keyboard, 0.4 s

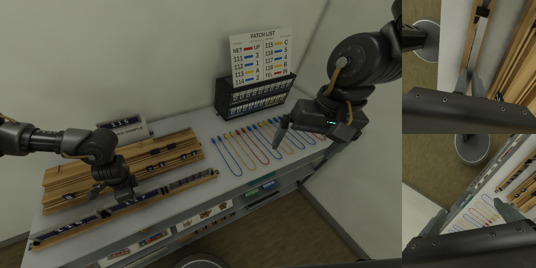R 244 302 236, 0 100 0, -97 0 24, 110. L -271 619 248, 0 100 0, -40 0 92, 12. Camera 708, 0 73 68, 100 0 0

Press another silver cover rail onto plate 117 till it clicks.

L> f6 w1 x12
